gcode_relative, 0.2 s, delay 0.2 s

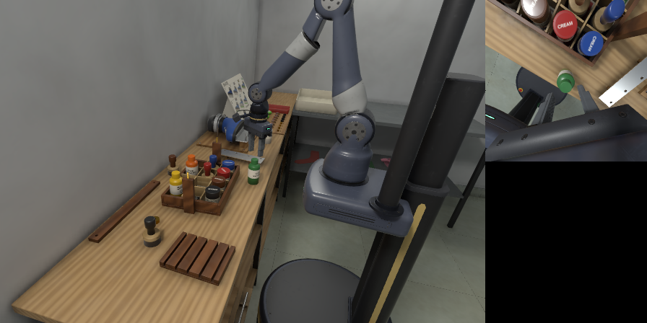R 385 -18 141, 0 0 -100, 83 -55 0, 46. Base. Camera 121 884 564, 29 -84 -45, -93 -35 5

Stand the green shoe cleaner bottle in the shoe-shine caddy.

G91 G1 X1.0 Y1.1 Z-16.8 A0.1 B0.2 C0.2 S45.8
